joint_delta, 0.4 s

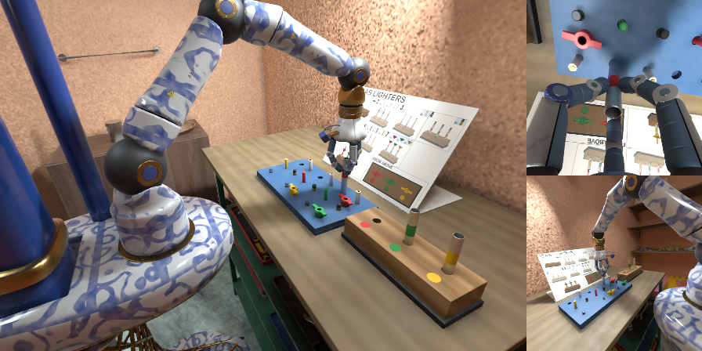R joints -23 39 -31 88 22 60 -85, 574 18 106, 0 1 -100, 33 94 1, 11, tips 0 -14 145, 12 6 145, -11 6 145. Torso joints 526. Base. Camera 102 -544 456, 33 83 -45, 92 -40 -6

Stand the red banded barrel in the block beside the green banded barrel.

R498484496485488528509489t500512494i485491491m515491491 B500500500
